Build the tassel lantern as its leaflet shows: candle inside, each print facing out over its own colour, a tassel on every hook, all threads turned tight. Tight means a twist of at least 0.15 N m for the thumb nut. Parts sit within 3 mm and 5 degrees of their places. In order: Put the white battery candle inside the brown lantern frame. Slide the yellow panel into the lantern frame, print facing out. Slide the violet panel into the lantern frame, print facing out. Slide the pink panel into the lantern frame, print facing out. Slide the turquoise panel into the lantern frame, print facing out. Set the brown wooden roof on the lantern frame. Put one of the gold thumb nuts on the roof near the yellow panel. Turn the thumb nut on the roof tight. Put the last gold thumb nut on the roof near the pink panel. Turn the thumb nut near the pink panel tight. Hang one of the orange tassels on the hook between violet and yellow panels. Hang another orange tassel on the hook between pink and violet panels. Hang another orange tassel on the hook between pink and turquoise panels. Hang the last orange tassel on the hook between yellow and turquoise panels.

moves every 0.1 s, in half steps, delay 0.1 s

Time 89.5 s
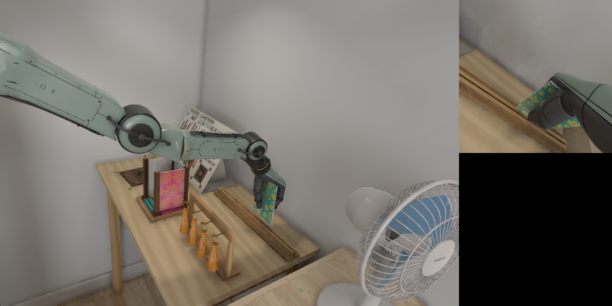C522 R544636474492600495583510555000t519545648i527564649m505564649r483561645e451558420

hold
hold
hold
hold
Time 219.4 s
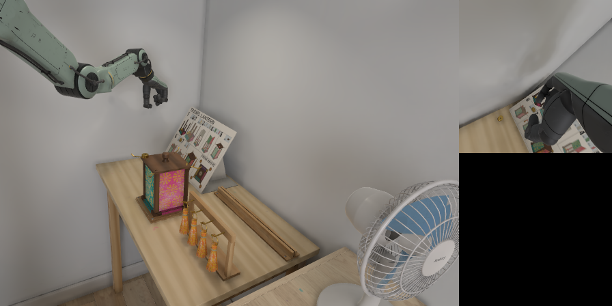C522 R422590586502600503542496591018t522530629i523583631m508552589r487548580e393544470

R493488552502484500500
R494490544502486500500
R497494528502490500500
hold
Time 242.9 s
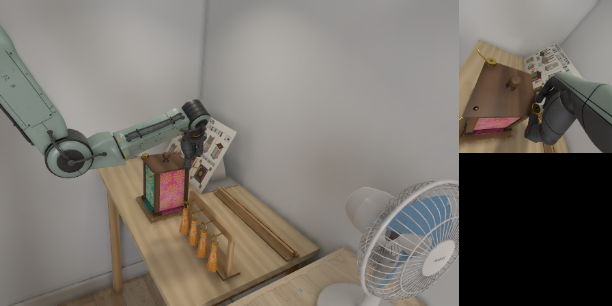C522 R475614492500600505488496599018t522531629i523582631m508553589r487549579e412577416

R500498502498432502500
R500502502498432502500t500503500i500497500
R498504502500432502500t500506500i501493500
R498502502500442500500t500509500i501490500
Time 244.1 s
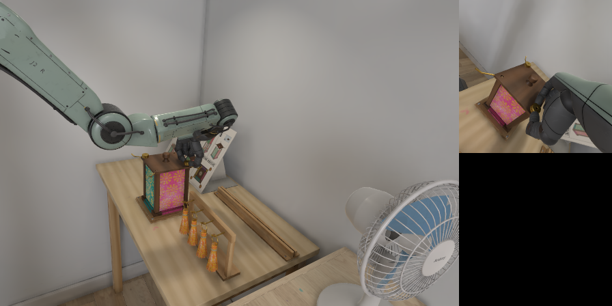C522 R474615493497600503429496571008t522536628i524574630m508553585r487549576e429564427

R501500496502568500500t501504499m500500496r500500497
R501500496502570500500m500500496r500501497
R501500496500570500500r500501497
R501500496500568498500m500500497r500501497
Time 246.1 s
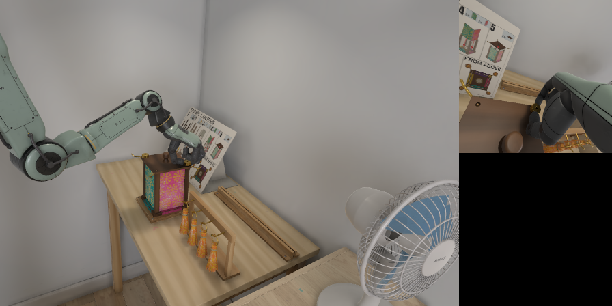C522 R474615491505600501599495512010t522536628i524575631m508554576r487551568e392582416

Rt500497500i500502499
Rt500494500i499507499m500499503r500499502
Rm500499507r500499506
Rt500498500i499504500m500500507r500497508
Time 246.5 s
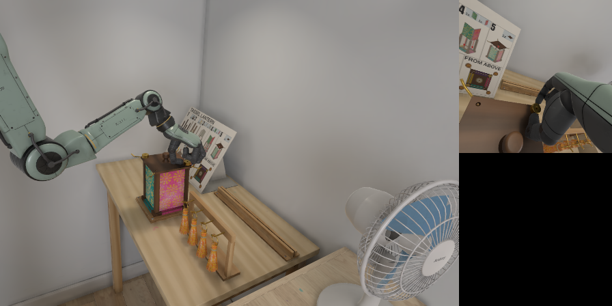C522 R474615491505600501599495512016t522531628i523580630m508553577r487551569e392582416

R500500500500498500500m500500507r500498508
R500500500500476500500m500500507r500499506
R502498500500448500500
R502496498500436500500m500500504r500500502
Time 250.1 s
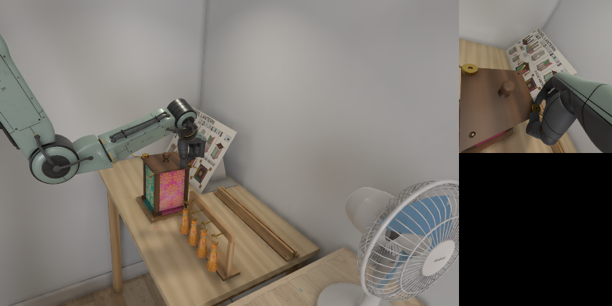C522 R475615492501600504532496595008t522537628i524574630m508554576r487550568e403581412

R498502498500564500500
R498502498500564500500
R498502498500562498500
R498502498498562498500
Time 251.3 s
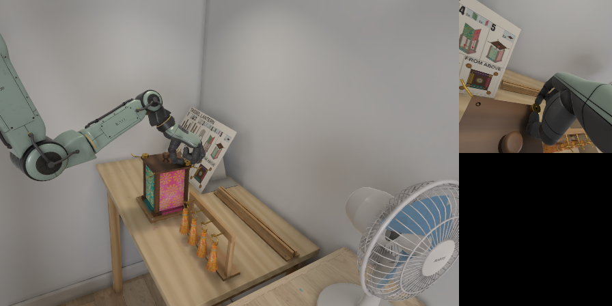C522 R474615491504600501599495513010t522536628i524575631m508554576r486552568e392582416

Rt500497500i500502500
Rt500493502i499507500m500499503r500499502
Rt500495501i499506500m500499507r501497507
Rt500498500i499504500m500498509r501497508
Rt500501499m500499508r501498508
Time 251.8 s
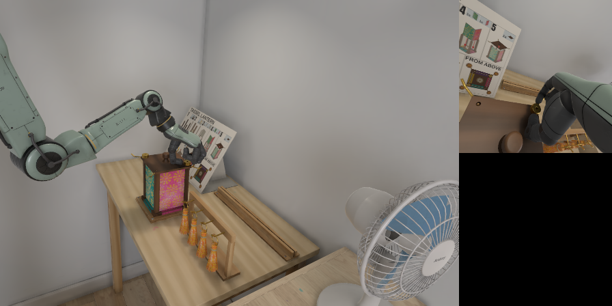C522 R474615491504600501599496513018t522530629i523581631m508553579r486551570e392582416

R500500500500478500500m500500506r500499505
R500498500500452500500m500501504r500500504
R502496498500438500500
R504494499500436500500
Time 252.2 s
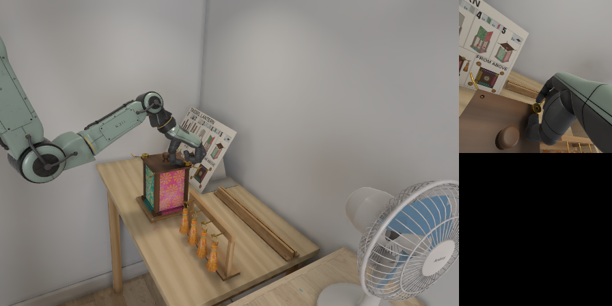C522 R474615491504600501595496530018t522530628i523582631m508552588r487548578e392583413

R502498500500436500500m500500501
R502500502502438500500
R502500500502438500500
R502498500502436500500
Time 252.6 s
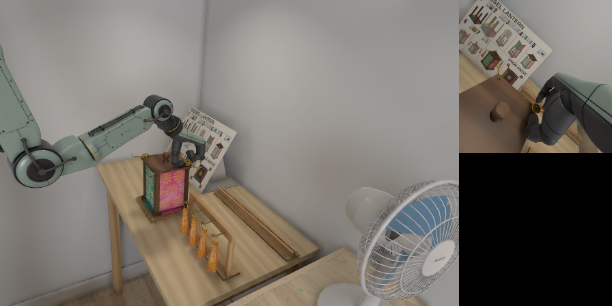C522 R475614491503600503571496571017t522531628i523582631m508552590r487549580e394583410

R502500500500434500500
R502500502500432500500
R502500502500432502500
R502500502500432502500
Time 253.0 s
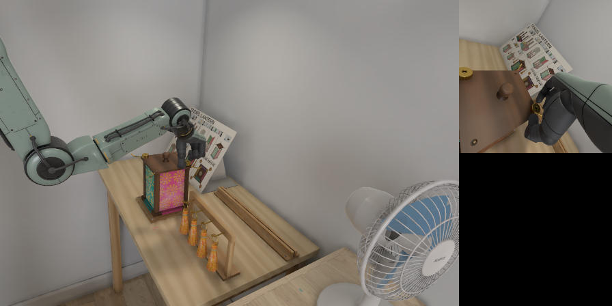C522 R475614492502600504528496596017t522531628i523582631m508552590r487549580e402581412

R502500502500432502500
R500498500500432502500
R500498502500430502500
R500500502500432502500
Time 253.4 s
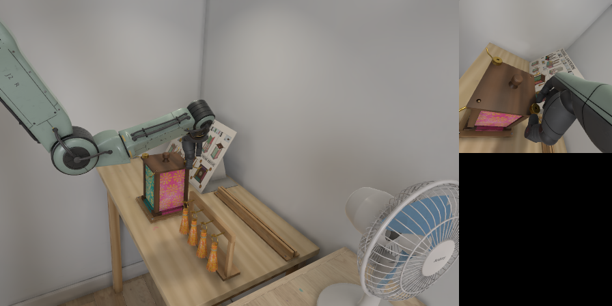C522 R475614492500600504477496597017t522531628i523582631m508552590r487549580e415575418

R500502502498432500500t500502500i500497500
R500504502498432500500t500506500i501494500
R500502502500440502500t500509500i501491500
R498500502500466502500t500509500i501495500
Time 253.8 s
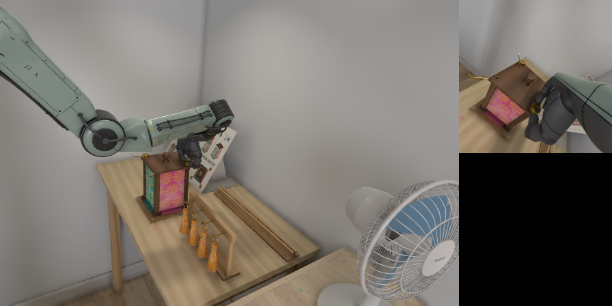C522 R475615492498600503431496572014t522533628i523580631m508552590r487549580e428565426

Rt500503500i500499499
Rt500497499i500498498m500500499r500500499
Rt500499498i500495497m500500496r500500496
R500500500500508500500t501501498i501494498
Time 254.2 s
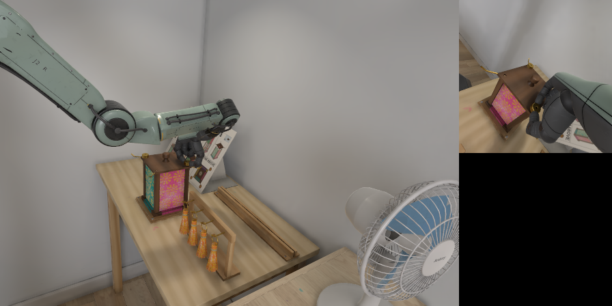C522 R474615493496600503421495561009t522536629i523577631m508552590r487549579e432561430

R502500498500534498500t501502499i501497499m500500496r500500496
R503500496500560498500i500498500m500500496r500500497
R501500496500568500500i500497500m500500496r500500497
R501500496500570500500t500502499i500496499m500500496r500500497
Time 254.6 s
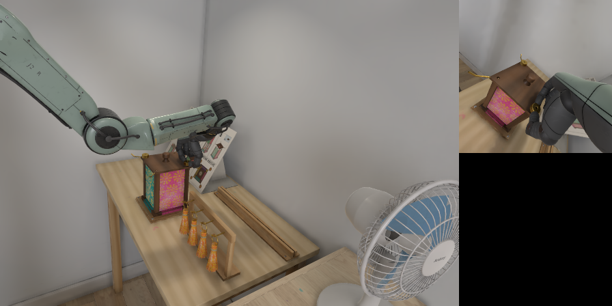C522 R475615493498600503438496578009t523536628i524575630m508553584r487549575e426567425

R502500498500570500500m500500496r500501497
R502500498502568500500t500503499i501495498m500500496r500501497
R500500498502568498500m500500497r500501497
R501500496500568498500i501495498m500501497
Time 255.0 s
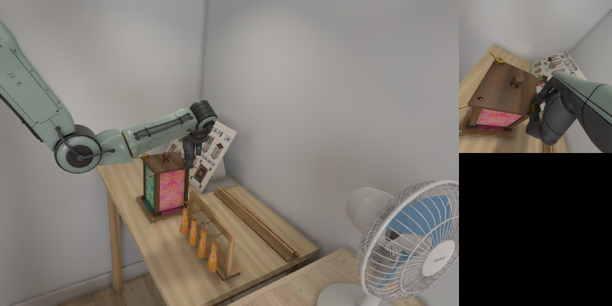C522 R475615492499600504485496599008t523537628i524574631m508553579r487550571e413576417

R501500496500568500500t500503499r500501498
R498500498500568500500t500505499i501493498
R498500498500566498500r499502499
R498502498500566498500
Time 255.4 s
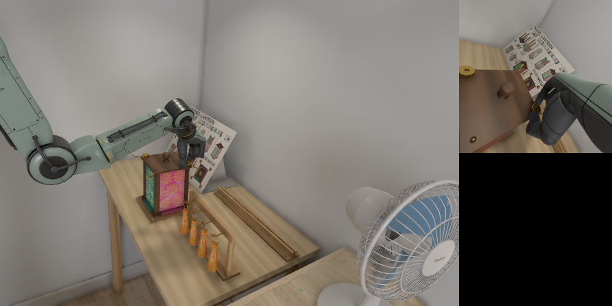C522 R475615492501600504537496593008t522537628i524574631m508554576r487551568e400581411

R498502498500564500500
R498502498500562500500
R498502498500562500500
R498502498500562500500
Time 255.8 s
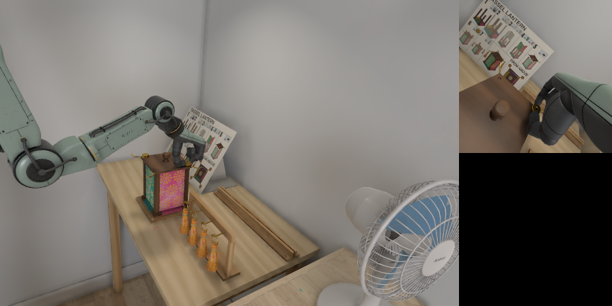C522 R475615491503600503576496565008t522537628i524574631m508554576r486552568e393583410

R498502498500564500500
R498500498500566500500i501494497
R498500498498548500500t500502499i500497499
R498500500498520500500t500499500i500499500
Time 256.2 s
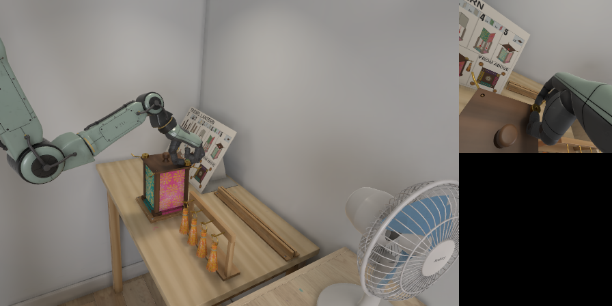C522 R474615491504600502598496522008t522537628i524574631m508554576r486552568e392583415

R498500498500504500500i500501500
R500500498t500499500
Rt500499500i500501500
Rt500497500i500502499
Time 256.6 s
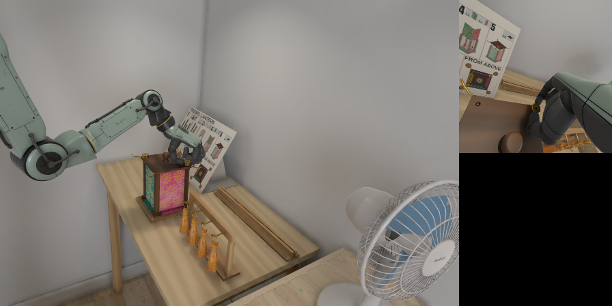C522 R474615491504600501599496512010t522536628i524575631m508554576r486552568e392582416

Rt500493500i499507499m500500502r500499502
Ri499508499m500499507r500498506
Rt500498500i499505500m500500507
Ri500501500m500500507r500499507
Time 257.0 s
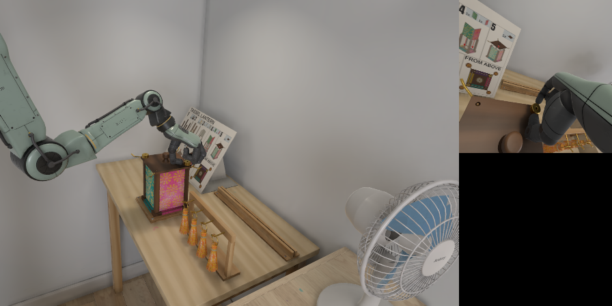C522 R474615491504600501599496513019t522529628i523581630m508553579r486551570e392582416

R500500500500480500500i500499500m500500507r501499506
R500498500500454500500r501498505
R502498498500440500500
R504496501500436500500r500499502
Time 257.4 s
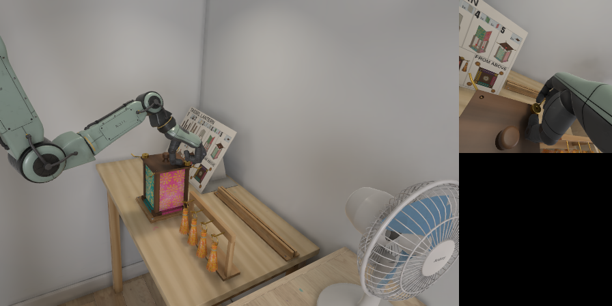C522 R474615491504600501596496529018t522530628i523582630m508553588r487549578e392583414

R502496500500436500500m500500501r500500501
R502498500502436500500
R502500500502438500500
R502500502502436500500
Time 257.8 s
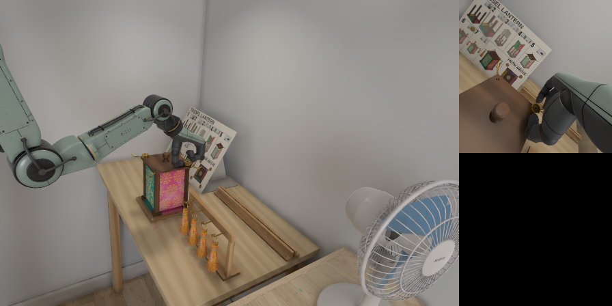C522 R475614491503600502571496570018t522530628i523582630m508553589r487548580e394583410

R502500502500434500500
R502498500500434500500
R502500500500432502500
R502500502500432502500
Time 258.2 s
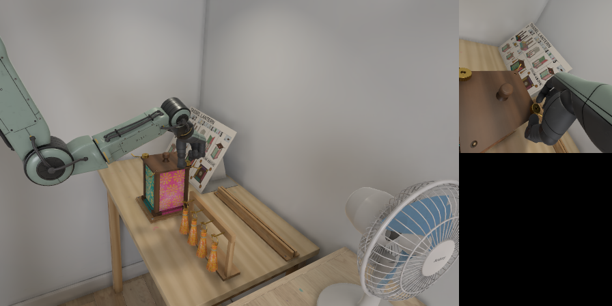C522 R475614492502600504529496595018t522530628i523582630m508553590r487548580e401581412

R502500502500432502500
R500500502500430502500
R500498502500430502500
R500498502500432502500
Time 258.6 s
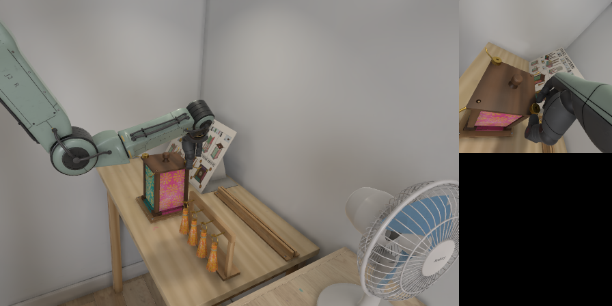C522 R475614492500600504477496597018t522530628i523582630m508553590r487548580e415575417

R500502502498432502500t500502500i500498500
R500504502498432500500t501505500i501494500
R500502502500438500500t500508500i501491500
R498500502500464502500t500510500i500495500
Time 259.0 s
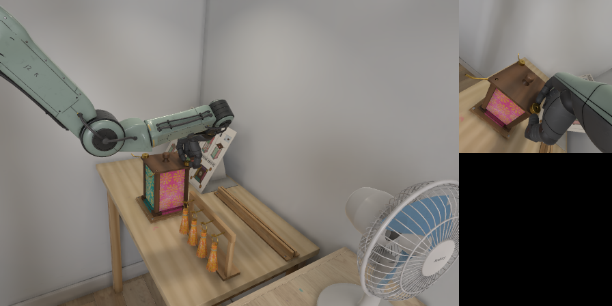C522 R475615492498600503432496573015t522532628i523580631m508553590r487548580e428565426

Rt500502500i500500499
Rt500497499i500499498m500500499r500500499
R498500498500500500500t501499498i501496498m500499496r500500496
R500500500t501501498i501495498
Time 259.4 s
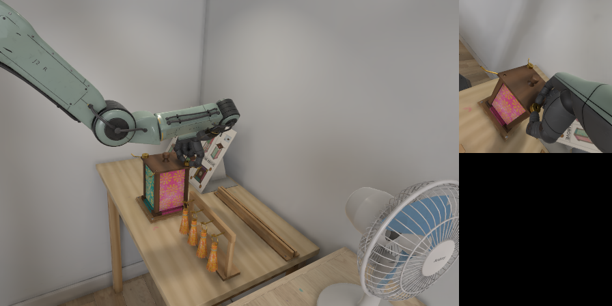C522 R474615493496600503421495561010t522536629i523577630m508553589r487548580e432561430

Rt501501499m500500496r500500496
R502500500500506498500t500501500i500497500m500500496r500500497
R502500498500532498500i500498500m500500496r500500497
R503500496500558500500m500500496r500501497
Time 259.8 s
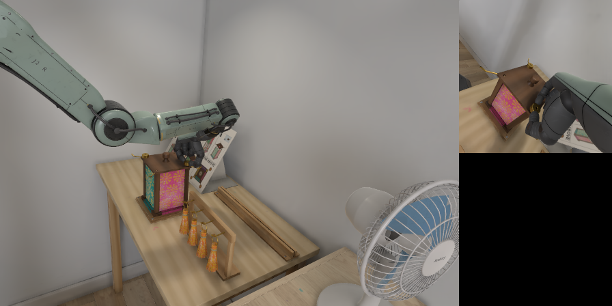C522 R474615493497600503422496562009t523536628i524575630m508552584r487548575e431561429

R501500496500568500500t500501500i501497499
R502502498500570500500t500502500i501496499m500501497r500501498
R502502498502570500500t500503499i501495498m500501497r500501497
R501502496502570500500m500501497
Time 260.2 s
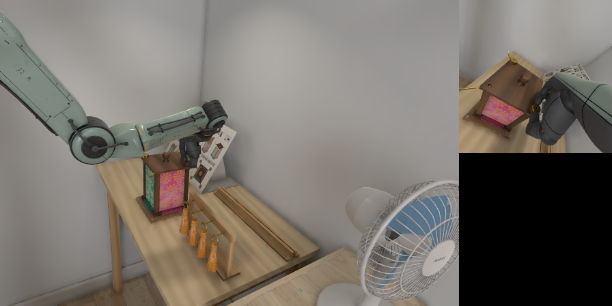C522 R475615492499600503459496591009t523536628i524575630m508553580r487549572e420571421

R501502496500568500500t500504498i500495498m500501497r500501498
R500502498500568500500r500501498
R500500498500570498500
R501500496500568498500t500503499i501495498r499501499
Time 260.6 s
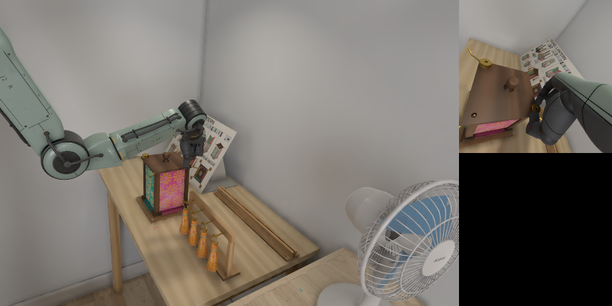C522 R475615492500600504510496599008t522537628i524574630m508554576r487551569e407579414

R498502498500566498500
R498502498500566500500
R498500498500564500500
R498500498500564498500
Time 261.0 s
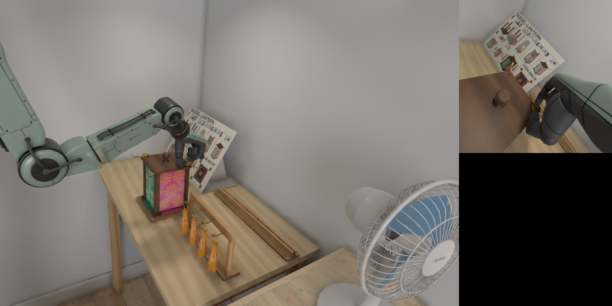C522 R475615492502600503558496582008t522537628i524574630m508554576r486552568e396583410

R498502498500562498500
R498500498500562500500
R498500500500564500500
R498502500500566500500
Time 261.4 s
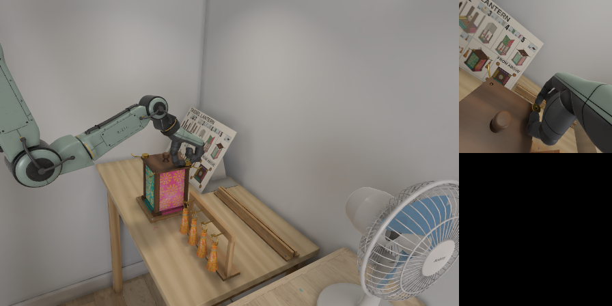C522 R475615491504600502589496546008t522537628i524574630m508554576r486552568e392583411

R498500500500550500500t500501499i500498499
R500500500498524500500t501500500i500500501
Rt500499500i500501500
hold
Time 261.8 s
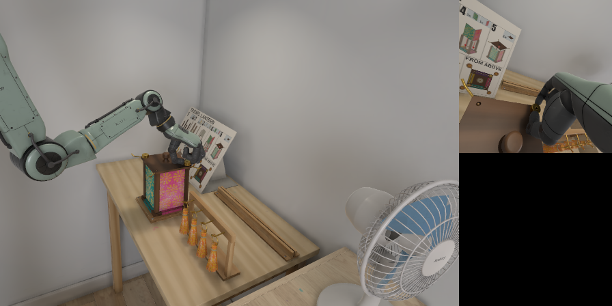C522 R474615491504600501599495512009t522536628i524575630m508554576r486552568e392582416

Rt500498500i500501499
R500500500t500498500i500502500
Rt500494502i499506500m500500501r500499501
Rt500495500m500499506r500498506
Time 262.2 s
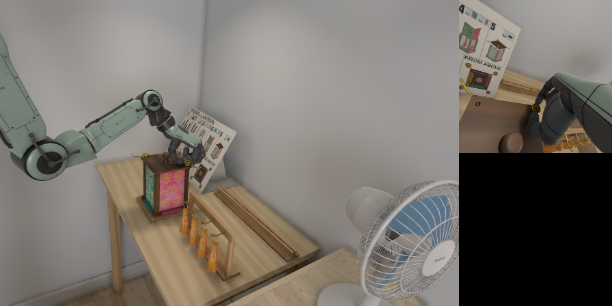C522 R474615491504600500599496512012t523534628i524577630m508554576r486552568e392582417

Rt500498500m500500507
Rm500500507r501499507
R502500500500482500500m500500507r501499506
R502498500500456500500m500499506r501499505
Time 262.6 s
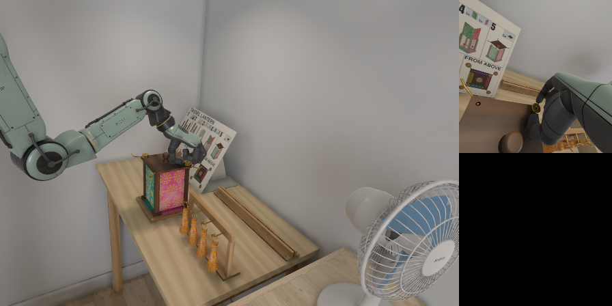C522 R474615491504600500599496512018t522531628i523582630m508554583r486549574e392582416

R502498498500440500500r500499503
R502496498502436500500m500499502r500500502
R502496500502436500500m500500501
R502498500502438500500
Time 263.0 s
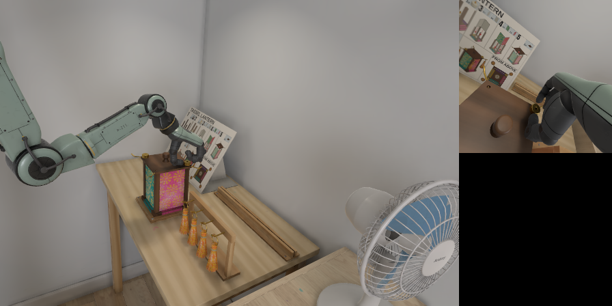C522 R475614491504600502586496550017t522531628i523582630m508552589r487548579e392583411

R502500502502438500500
R502500502500436500500
R502500500500434500500
R502500500500434502500
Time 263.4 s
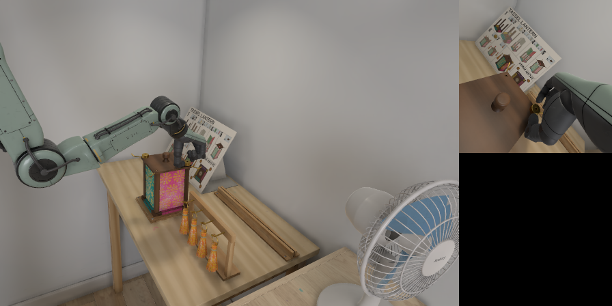C522 R475614492503600503553496584017t522531628i523582630m508553589r487549580e396583410

R502500502500432502500
R502498502500432502500
R500500502500432502500
R500500502500432502500
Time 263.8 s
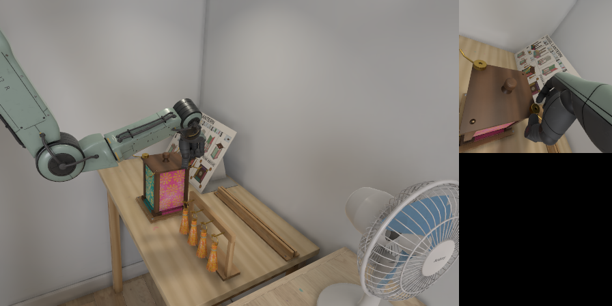C522 R475614492501600504505496600017t522531628i523582630m508553589r487549580e408579414

R500500502500430502500
R500500502500430502500
R500500502500432502500t500502500i500499500
R500502502500432500500t500505500i501495500
